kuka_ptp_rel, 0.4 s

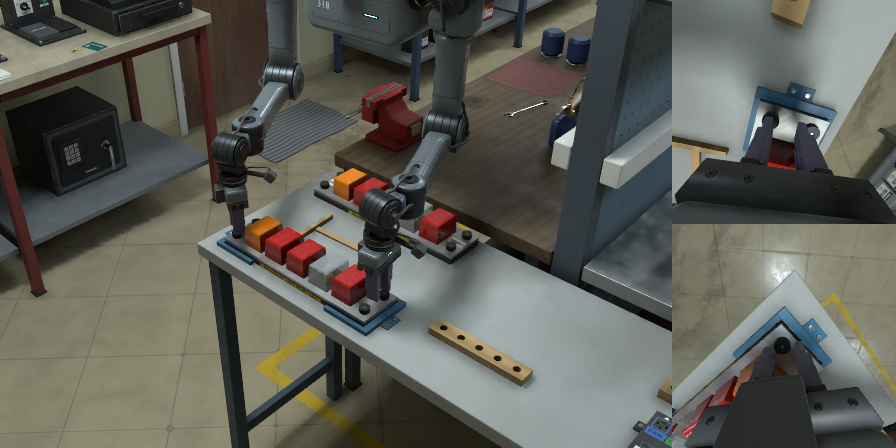R joints -4 3 -24 97 11 -93 49, 381 -118 59, 0 0 -100, -60 -80 1, 32. L joints -7 -3 16 100 -26 -93 -78, 380 301 60, 0 0 -100, 100 3 0, 32. Torso joints 639. Base. Camera 1496 1072 1154, -65 -51 -56, -62 79 -1

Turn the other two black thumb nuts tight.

R: PTP_REL {A1 0.06, A2 -0.48, A3 1.26, A4 -0.09, A5 -2.94, A6 0.21, A7 -5.04}
L: PTP_REL {A1 -3.69, A2 0.55, A3 -2.74, A4 3.35, A5 10.99, A6 0.67, A7 18.11}
